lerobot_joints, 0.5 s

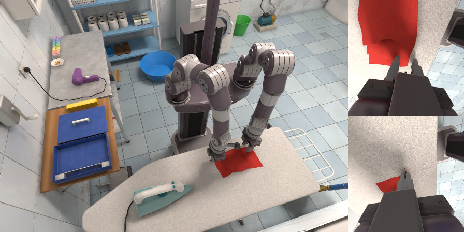R joints -18 28 28 109 0 15 110, 378 -87 124, 1 0 -100, -100 5 -1, 2. L joints -17 31 19 122 -18 4 -58, 363 104 124, 8 0 -100, -100 4 -8, 34. Torso joints 755. Base. Camera 729 -378 1118, -55 13 -82, 27 96 -2
{"right_j1.pos": -17.7, "right_j2.pos": 27.8, "right_j3.pos": 28.0, "right_j4.pos": 108.8, "right_j5.pos": 0.2, "right_j6.pos": 14.9, "right_j7.pos": 110.2, "right_grip.pos": 3, "left_j1.pos": -16.6, "left_j2.pos": 31.1, "left_j3.pos": 18.9, "left_j4.pos": 122.1, "left_j5.pos": -18.0, "left_j6.pos": 3.9, "left_j7.pos": -57.5, "left_grip.pos": 36, "t1.pos": 755.1, "forward.pos": 0.0, "left.pos": 0.0, "turn_left.pos": 0.0}

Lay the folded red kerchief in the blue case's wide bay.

{"right_j1.pos": -17.7, "right_j2.pos": 27.8, "right_j3.pos": 28.0, "right_j4.pos": 108.8, "right_j5.pos": 0.3, "right_j6.pos": 14.8, "right_j7.pos": 110.1, "right_grip.pos": 5, "left_j1.pos": -16.4, "left_j2.pos": 39.2, "left_j3.pos": 9.4, "left_j4.pos": 121.8, "left_j5.pos": -2.9, "left_j6.pos": 8.8, "left_j7.pos": -72.9, "left_grip.pos": 47, "t1.pos": 755.1, "forward.pos": 0.0, "left.pos": 0.1, "turn_left.pos": 0.0}
